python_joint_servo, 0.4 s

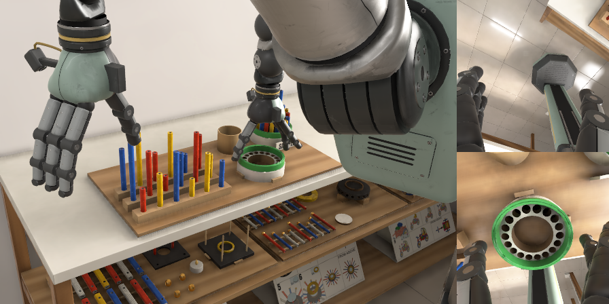R joints 100 58 -123 118 -65 -7 -91, 425 -306 71, 0 0 -100, -53 -85 0, 126, tips 0 -75 145, 23 96 135, 0 73 147, -23 96 135. L joints -15 136 27 134 -59 33 -110, 389 290 324, 0 0 -100, 0 -100 0, 126, tips 0 76 145, 23 -74 147, 0 -74 147, -23 -74 147. Torso joints 769. Base. Camera -40 701 633, 43 -78 -46, -86 -51 5
right.servo_j([1.744, 1.011, -2.152, 2.063, -1.142, -0.121, -1.584])
right.gripper.move(0.126)
right.move_thumb(0.000, -0.075, 0.145)
right.move_index(0.023, 0.096, 0.135)
right.move_middle(0.000, 0.073, 0.147)
right.move_ring(-0.023, 0.096, 0.135)
left.servo_j([-0.265, 2.372, 0.463, 2.332, -1.029, 0.579, -1.913])
left.gripper.move(0.126)
left.move_thumb(0.000, 0.076, 0.145)
left.move_index(0.023, -0.074, 0.147)
left.move_middle(0.000, -0.074, 0.147)
left.move_ring(-0.023, -0.074, 0.147)
torso.move(0.769)
base.move(0.000, 0.000, 0.000)

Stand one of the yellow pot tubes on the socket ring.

right.servo_j([1.791, 1.029, -2.127, 2.096, -1.196, -0.085, -1.563])
right.move_index(0.023, 0.102, 0.130)
right.move_ring(-0.023, 0.102, 0.130)
